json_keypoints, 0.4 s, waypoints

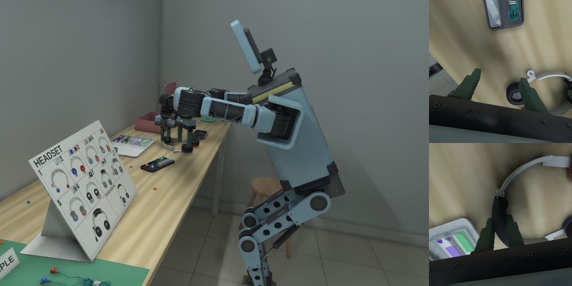R 628 -127 32, 1 1 -100, -99 10 -1, 21. L 483 33 88, 0 0 -100, 74 -67 0, 70. Base. Camera 125 1550 586, 13 -94 -30, -98 -17 10
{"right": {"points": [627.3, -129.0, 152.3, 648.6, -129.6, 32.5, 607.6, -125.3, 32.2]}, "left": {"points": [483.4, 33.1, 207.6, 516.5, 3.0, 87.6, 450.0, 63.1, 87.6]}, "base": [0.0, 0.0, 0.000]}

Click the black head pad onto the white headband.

{"right": {"points": [627.1, -128.9, 146.9, 638.0, -128.4, 27.0, 618.1, -126.3, 26.9]}, "left": {"points": [483.4, 33.1, 207.6, 516.5, 3.0, 87.6, 450.0, 63.1, 87.7]}}
